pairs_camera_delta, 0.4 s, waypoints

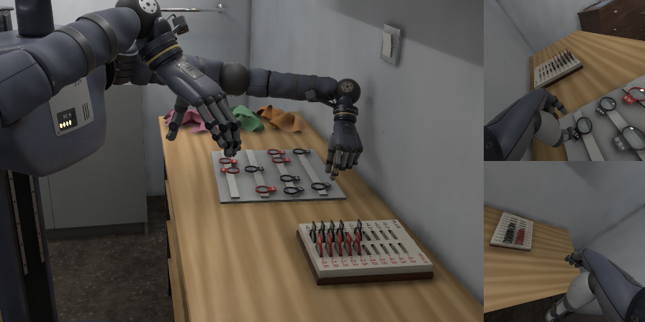R -65 -35 875, -3 92 39, 92 18 -36, 96, tips 15 -12 123, 21 106 124, 4 106 125, -13 107 122, -28 104 102. L 233 28 1381, -24 91 33, -13 -37 92, 17, tips 15 -25 125, 15 -69 126, 6 -43 74, -10 -40 66, -21 -39 59. Base. Camera 627, 3 -92 -39

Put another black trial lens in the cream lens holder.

R: position x=+0 y=+0 z=+0 | L: position x=-1 y=+5 z=+24 rotation rx=-0.5 ry=-1.0 rz=+2.8 grip=-1 thumb thumb_x=+0 thumb_y=+0 thumb_z=+0 index index_x=+0 index_y=+0 index_z=+0 middle middle_x=+0 middle_y=+0 middle_z=+0 ring ring_x=+0 ring_y=+0 ring_z=+0 little little_x=+0 little_y=+0 little_z=+0 | base forward=+0 left=+0 turn_left=+0.0
